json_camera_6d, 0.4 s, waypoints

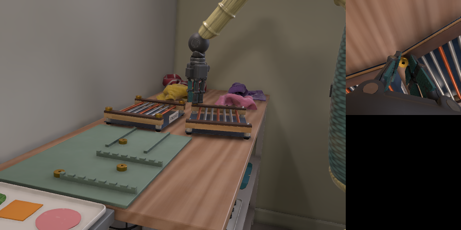R 95 -70 1475, -5 97 24, 56 23 -80, 22. Base. Camera 366, 5 -97 -24
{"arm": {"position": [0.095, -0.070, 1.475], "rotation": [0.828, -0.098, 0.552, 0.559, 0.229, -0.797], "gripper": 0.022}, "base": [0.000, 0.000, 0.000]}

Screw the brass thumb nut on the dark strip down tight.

{"arm": {"position": [0.095, -0.069, 1.476], "rotation": [0.808, -0.106, 0.579, 0.587, 0.225, -0.778], "gripper": 0.013}, "base": [0.000, 0.000, 0.001]}
